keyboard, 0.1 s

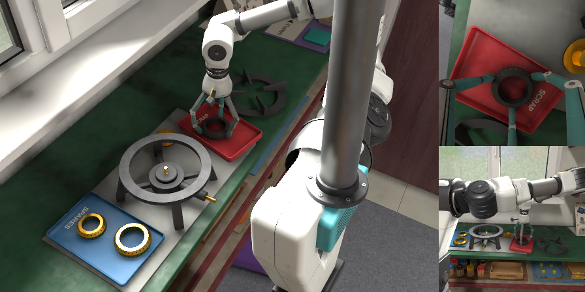R 12 938 960, 0 100 0, -74 0 68, 83, tips 0 -46 199, 42 25 199, -42 25 200. Base. Camera 966, 2 73 69, 100 -2 0

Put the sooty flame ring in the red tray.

> f1 x15
